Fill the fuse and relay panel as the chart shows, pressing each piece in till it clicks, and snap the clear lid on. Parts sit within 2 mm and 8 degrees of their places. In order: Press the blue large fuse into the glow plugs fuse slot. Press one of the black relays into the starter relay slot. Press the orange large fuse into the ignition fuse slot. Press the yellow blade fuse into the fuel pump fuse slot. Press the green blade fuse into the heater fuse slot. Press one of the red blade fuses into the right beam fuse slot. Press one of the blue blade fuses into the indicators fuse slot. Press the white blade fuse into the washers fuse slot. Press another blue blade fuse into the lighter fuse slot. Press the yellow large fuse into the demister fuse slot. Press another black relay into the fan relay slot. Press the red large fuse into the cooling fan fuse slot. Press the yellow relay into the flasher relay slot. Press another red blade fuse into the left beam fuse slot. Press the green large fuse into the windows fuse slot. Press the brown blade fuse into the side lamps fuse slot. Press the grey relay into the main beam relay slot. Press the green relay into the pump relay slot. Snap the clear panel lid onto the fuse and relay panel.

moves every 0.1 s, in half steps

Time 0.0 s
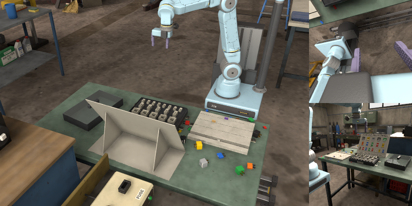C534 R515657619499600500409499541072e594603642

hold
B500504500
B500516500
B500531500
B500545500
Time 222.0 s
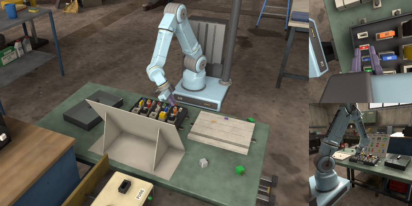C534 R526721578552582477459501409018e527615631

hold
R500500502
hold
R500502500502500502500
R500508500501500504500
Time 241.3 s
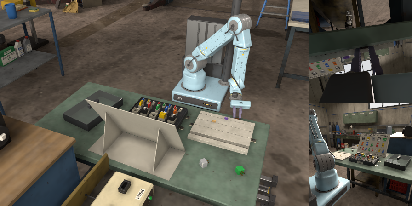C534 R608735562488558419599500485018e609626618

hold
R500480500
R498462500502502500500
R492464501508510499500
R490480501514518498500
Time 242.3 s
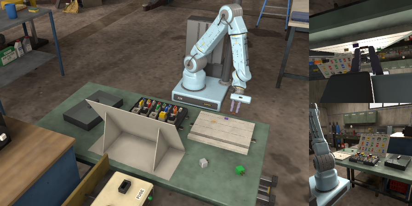C534 R602725563471576442590501456018e599615628

R469486505522530489500
R467486507522530487500
R460488508520530485500
R456488508520530485500
R452490507518530485500
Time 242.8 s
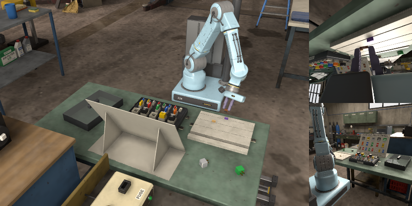C534 R591721565470589467575501433018e587612627

R448490508518530485500
R444490510517528482500
R442490510517528480500
R440490509515530480500
R438492509515530480500
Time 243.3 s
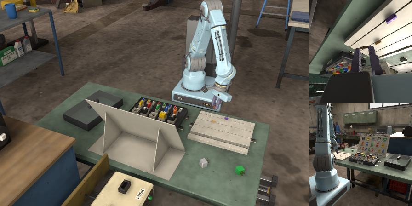C534 R576719567480597488554501416018e573609627

R436494511513530480500
R436494511511528479500
R438494511511528477500
R440496509509530477500
R440498509507530477500
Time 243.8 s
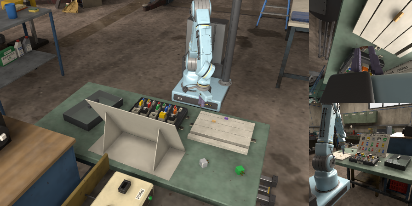C534 R559717570499600501529501404018e560609627

R444498510507528477500
R448498508506528477500
R450498507504530476500
R454500507504530476500
R459502506504528476500
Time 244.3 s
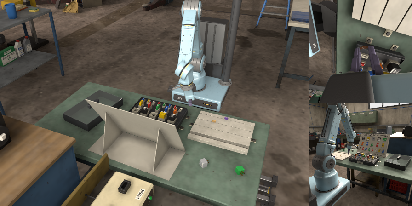C534 R545717573522598502503502400018e548610628

R465504507502528476500
R469504505498528475500
R471504506498530475500e467506501
R475506504497528477500
R479508503495528477500
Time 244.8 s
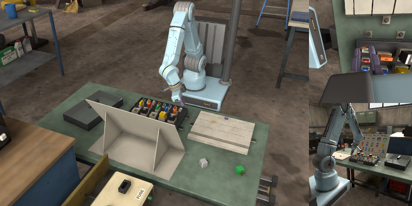C534 R537718574542590492477502403018e538612628

R479512503493530477500
R483512504493528479500
R488508502494520485500
R492504501496512489500
hold
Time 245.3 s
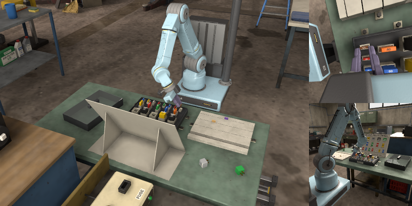C534 R534720574553582478459502409018e530614630

hold
hold
R500510500500502500500
R500518500
R500516498
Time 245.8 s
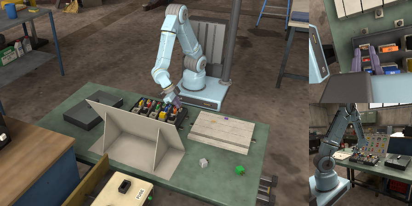C534 R534723574553582478459502409018e529615629

R500510498
R500510500
R502512500
R502514500
R502520500
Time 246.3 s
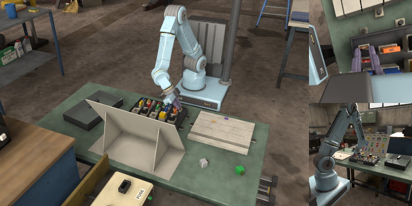C534 R533725574553582477458501409018e527616628

R502520500
R502518498
R502512498
R502506500
R502504500
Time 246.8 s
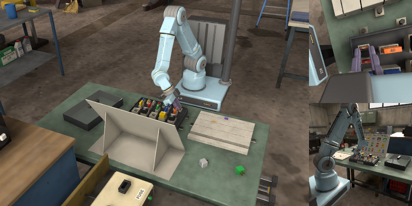C534 R534726574553582477458501409018e526617627

hold
hold
R502504500502500500510
R502504500502500500508
hold
hold
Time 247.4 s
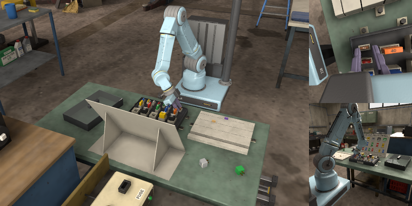C534 R534726574552582478458502409026e527617627

R500500500
R502496502
R502484502
R502470502
R501460492500504502517
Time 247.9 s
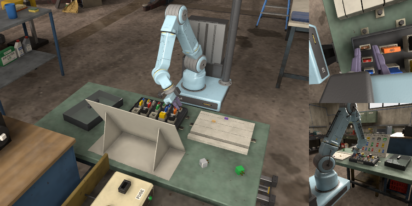C534 R534722575552582478458502409026e529615629

R506458477501512504500
R513460451503520507500
R521468426505524509500
R523478410505524509500
R524486407503522507500
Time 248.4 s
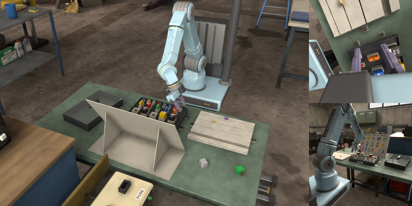C534 R538713560543586472443502418043e538612628

R525494403503520507500
R525498403503516507500
R527500403503516505500
R526502405501514504500e531530440
R527502403501514504500
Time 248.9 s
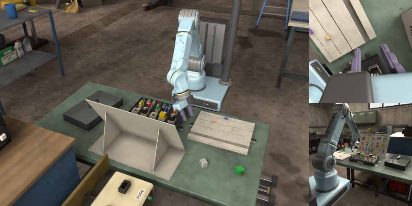C534 R545712534534588469431501428043e545619613

R527504403503514505500
R525506403503514505500
R524508405503514505500
R524510405503516505500
R524512405503518505500
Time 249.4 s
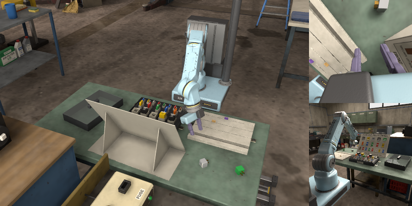C534 R552713508527591468422501438043e553631595

R524518405503518505500
R524528409505520507500
R520538418505524507500
R518546436505524505500
R510540457504520503500
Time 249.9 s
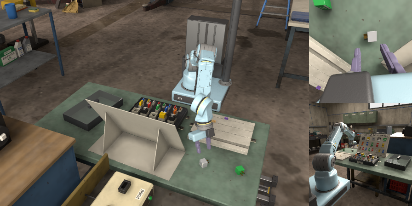C534 R558721485516594468411500455043e563652579

R506528475504512503500
R501512490
hold
hold
hold
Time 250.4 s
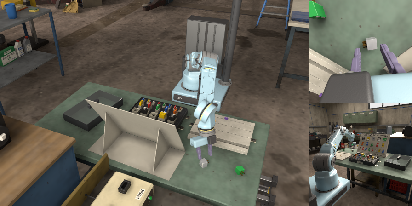C534 R559725482513594469409500460043e564658576

R496510497500502500500
R495522493
R497530495500502500500
R500530498
R500526500
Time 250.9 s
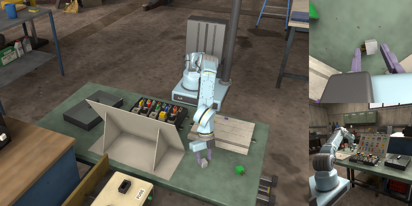C534 R558731481513594469408500461043e564661574

R500522500
R500512502
hold
R500502500
R500500500500500500460
R500500500500500500460
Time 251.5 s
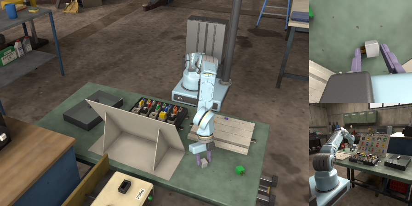C534 R558734481513594469408500461043e564662574

R500500500500500500460
R500500500500500500464
hold
hold
hold
hold
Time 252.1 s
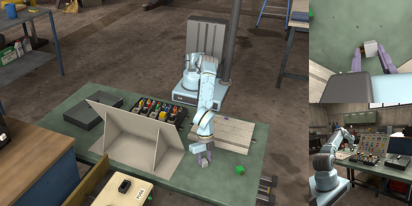C534 R558734481513594469408500461035e564662574

R500488500
R502476502
R510468518500496500500
R520468539500490500500e518444527
R533470564500488500500
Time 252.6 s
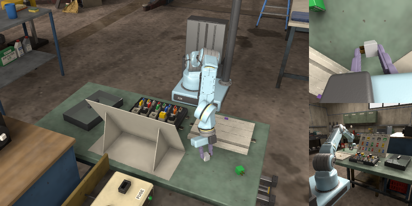C534 R561727487515594469410500457035e566655577

R543474581502490500500
R545480590502490500500
R549486590502490500500
R547492592502492500500
R549498592502492500500
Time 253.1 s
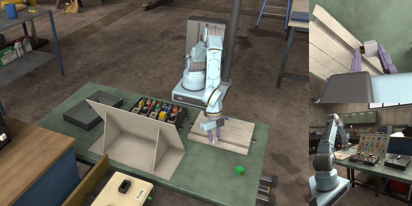C534 R574723511517594471414500450035e571634593

R546504588502490500500
R543510581502490500500
R533512566502490500500
R523516546502490500500
R513518522
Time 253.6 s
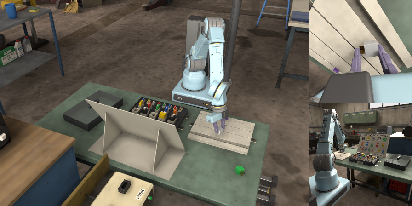C534 R583726528519595474419500442035e573625602

R503520507500498500500
R500516500
R498512500500500500510e503506492
R500506500500500500508e505504497
Re502502498
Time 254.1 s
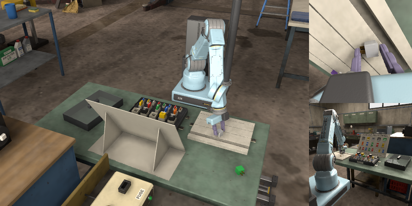C534 R583730528519595474419500442043e573626601

hold
hold
hold
R502494500
R502488502
R502480502
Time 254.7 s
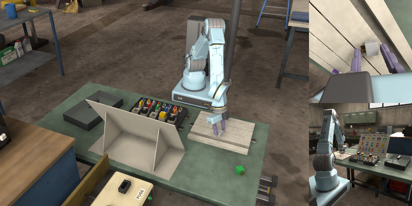C534 R583728528519595474419500442043e573625602

R500476500
R500480498507510505500
R500488498515520508500
R503492496519526511500
R497492495520528513500
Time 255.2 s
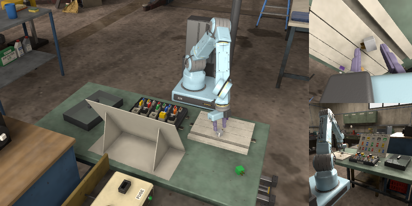C534 R583724528510598482411501455043e581625603

R497492495523528511500
R499492494523528509500
R497494493523530509500
R497496493523530507500
R495496493523528506500
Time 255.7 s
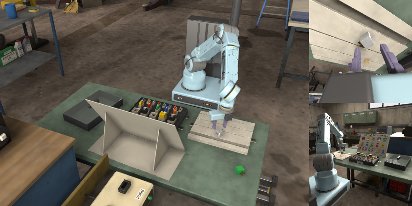C534 R582722526500600503402500481043e589632598

R495496491524528504500
R495498491524528504500
R495498491526530502500
R493498491526530500500
R494498489525530498493
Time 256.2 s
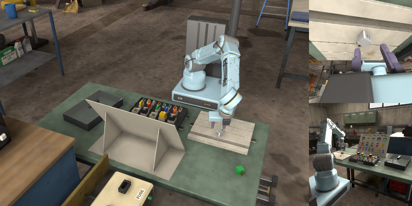C534 R581721524502597526400500509043e589643588

R494500489525528498500
R496500489525528496500
R496500489525530494500
R495500491523530493500
R495502491524530491500
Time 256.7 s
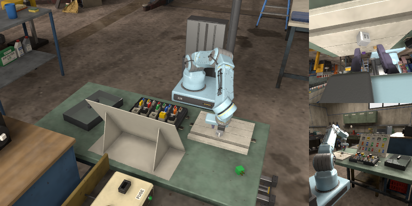C534 R580720521516588544407499536036e581656578

R495504491522528489500
R495504491522528489500
R497504493522530487500
R497508493520530485500
R497508495520530485500
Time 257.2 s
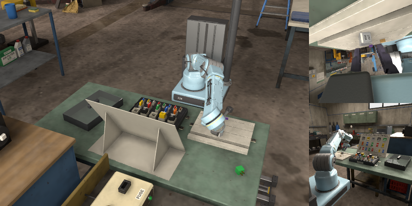C534 R578722519539575553420500560036e570668572

R497508495518530485500
R497508495519530483500
R498508498517530482500
R498510498515528484500e468506497
R498506498512520488500
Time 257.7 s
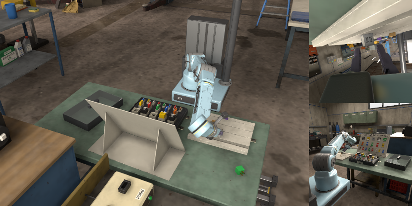C534 R578724518563559550438499579036e562673570

R496502497507512491500
hold
hold
R500500500
hold
R502500502
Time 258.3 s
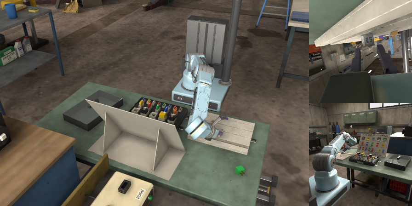C534 R578724518567556549441499581036e560674570

R507504509500502500500
R512506516
R510512514
R507516507
R503520505
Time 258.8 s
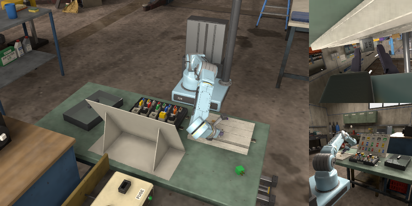C534 R580727521567556548442499581036e563671571

R502518502
R500514500
hold
hold
R500500500500500500464
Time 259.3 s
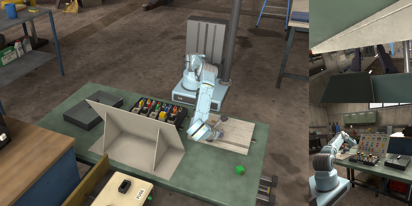C534 R580729521567556549442499581036e564672570

hold
hold
hold
hold
hold
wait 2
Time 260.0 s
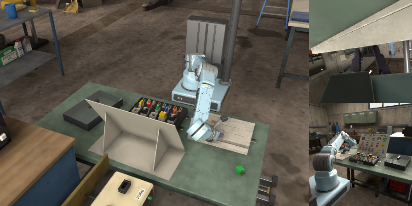C534 R580729521567556549442499581027e564672570

R500490500
R500478500500498500500
R493474503495490505500
R489478504490480511500
R485478508488474514500
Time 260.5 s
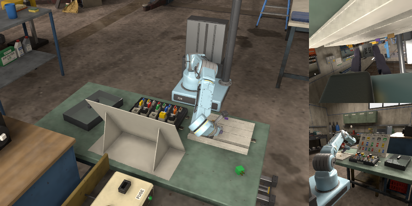C534 R578724522559562552434500575027e563669571

R482478510485470516500
R478476511483470516500
R476476513482470515500
R474478514482468513500
R472478514482468513500
